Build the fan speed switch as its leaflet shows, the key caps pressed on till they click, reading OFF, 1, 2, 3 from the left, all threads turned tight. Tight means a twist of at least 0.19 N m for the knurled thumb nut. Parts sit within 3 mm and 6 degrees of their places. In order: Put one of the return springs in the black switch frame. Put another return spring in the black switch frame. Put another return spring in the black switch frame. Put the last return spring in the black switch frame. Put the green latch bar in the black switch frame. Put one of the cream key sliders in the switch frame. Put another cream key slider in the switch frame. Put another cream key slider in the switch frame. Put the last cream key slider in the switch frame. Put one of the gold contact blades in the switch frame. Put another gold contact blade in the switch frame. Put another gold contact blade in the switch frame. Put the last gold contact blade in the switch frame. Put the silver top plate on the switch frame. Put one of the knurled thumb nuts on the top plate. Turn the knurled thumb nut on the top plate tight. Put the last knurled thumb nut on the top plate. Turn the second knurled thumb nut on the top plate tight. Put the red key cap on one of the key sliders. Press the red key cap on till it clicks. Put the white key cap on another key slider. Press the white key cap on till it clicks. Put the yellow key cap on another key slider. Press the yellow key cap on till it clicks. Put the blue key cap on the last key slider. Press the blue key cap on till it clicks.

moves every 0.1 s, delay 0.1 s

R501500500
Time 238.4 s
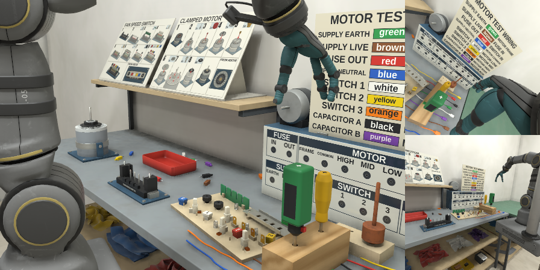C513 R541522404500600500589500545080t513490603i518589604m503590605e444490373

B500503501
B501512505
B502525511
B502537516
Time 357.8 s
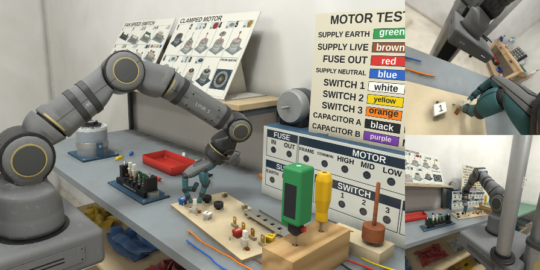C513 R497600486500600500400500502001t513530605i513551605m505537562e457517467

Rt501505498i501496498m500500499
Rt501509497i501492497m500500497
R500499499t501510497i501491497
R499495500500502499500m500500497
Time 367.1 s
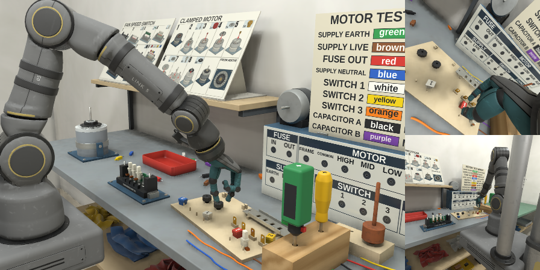C513 R515587454489599496590512541009t513524605i513554605m505537562e431493445

R530516463498503501500
R520515475
R511510487
R506505494
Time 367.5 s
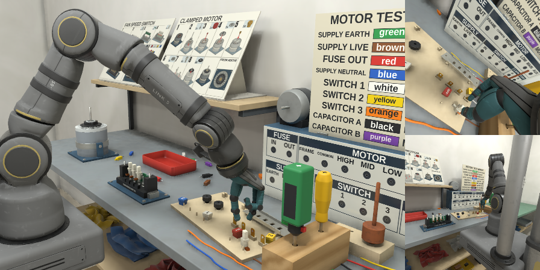C513 R524592442487599495591514539009t513524605i513554605m505537562e443498446

hold
hold
hold
R500500500
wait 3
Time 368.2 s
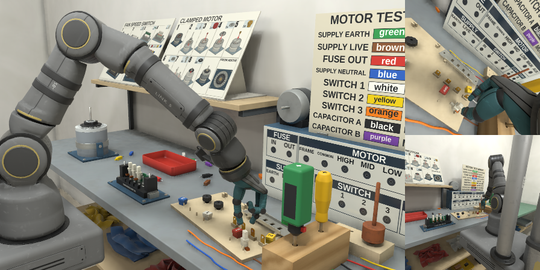C513 R525593441487599494591514538009t513524605i513554605m505537562e445499445

hold
R500500501
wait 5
R499506501500501500500
R498512501
R498518501
R499519500
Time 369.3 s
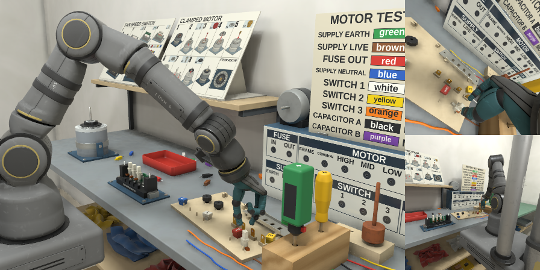C513 R524594442487599495592514538009t513524605i513554605m505537562e445499446

R500515500
R500508500
hold
hold
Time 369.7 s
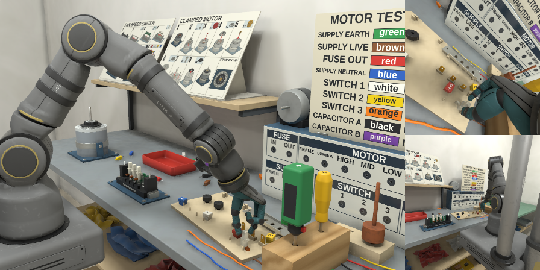C513 R524599442487599495592514537009t513524605i513554605m505537562e447500445

hold
Rt500503500i500497500
Rt500505500i500495500
Rt500505500i500495500
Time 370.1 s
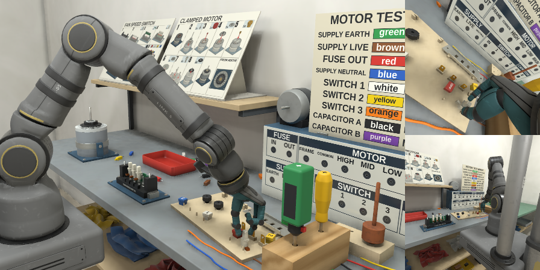C513 R524599442487599495592514537007t513526605i513553605m505537562e447500445

Rt500505500i500495500
Rt500505500i501495500
Rt500505500i501494500
Rt501504498i501496498
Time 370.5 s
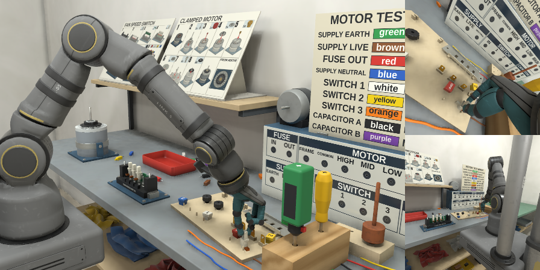C513 R524599442487599495592514537000t513530605i513548606m505537562e447500445

Rt501508497i501492496m500500498
Rt501510496i501491496m500500497
R500494500
R500487501i502490497m500500497
